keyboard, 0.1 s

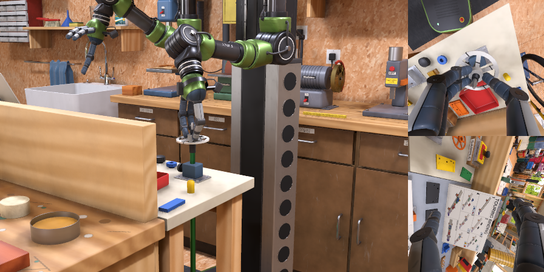R -407 72 1606, -36 61 -70, -6 -77 -64, 126, tips 0 -75 146, 12 74 147, -12 74 147. L -30 257 1233, -2 100 6, 41 6 -91, 17, tips 0 19 145, 12 -15 147, -12 -14 147. Base. Camera 380, 0 21 98, 100 0 0

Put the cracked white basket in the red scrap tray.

L> r19 x17 thumb 0 -4 -3 index 0 2 -3 middle 0 4 -3
